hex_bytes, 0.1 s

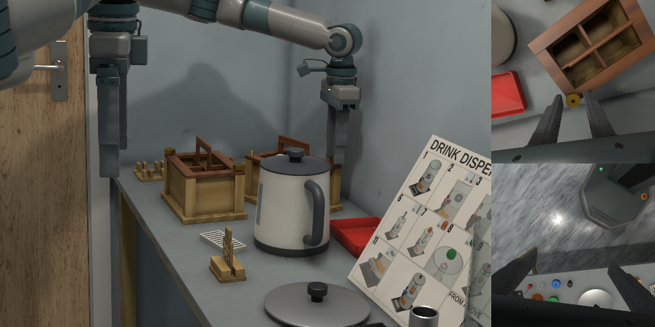R -168 288 1053, 0 100 0, -7 0 100, 128. L 216 470 1751, 0 100 0, -22 0 98, 37. Base. Camera 597, 1 27 96, 100 -3 0

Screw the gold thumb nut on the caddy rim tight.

8008008008008008000007FD8048008037FE5CBB5C800800800
